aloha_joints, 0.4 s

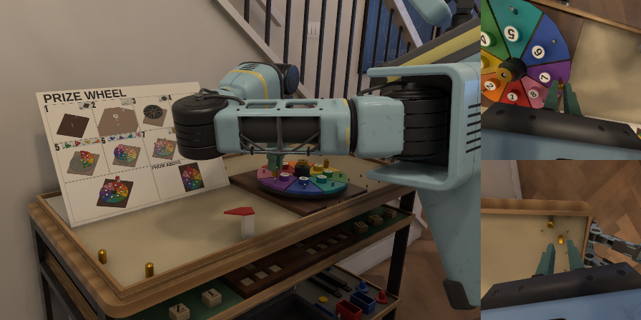R joints 126 65 -98 138 -90 87 -33, 359 -257 65, 0 0 -100, -97 -26 0, 24. L joints 112 44 -76 121 90 -100 -104, 432 179 100, 0 0 -100, -1 100 0, 12. Torso joints 368. Base. Camera -234 851 408, 73 -61 -30, -64 -77 2
[1.961, 0.775, -1.324, 2.105, 1.572, -1.754, -1.816, 0.11, 2.191, 1.133, -1.706, 2.403, -1.574, 1.510, -0.568, 0.22, 0.368, 0.000, 0.000, 0.000]

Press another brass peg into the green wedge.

[1.952, 0.777, -1.329, 2.106, 1.560, -1.747, -1.818, 0.00, 2.192, 1.130, -1.705, 2.402, -1.573, 1.512, -0.566, 0.22, 0.368, 0.000, 0.000, 0.000]
